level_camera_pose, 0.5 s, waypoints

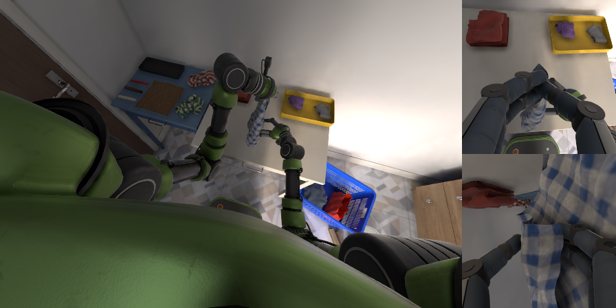R 150 676 458, -70 34 62, -66 0 -75, 31, tips 0 -25 146, 12 24 147, -12 23 147. L 131 450 444, 30 77 56, 91 -6 -41, 0, tips 0 4 144, 12 0 146, -12 -3 147. Base. Camera 1610, 0 92 39, 100 0 0
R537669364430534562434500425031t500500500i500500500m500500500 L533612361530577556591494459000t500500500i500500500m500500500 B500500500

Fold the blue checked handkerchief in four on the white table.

R542668362430534562434500425000t500532487i500474491m500474491 Lt500472481i500524485m500524485
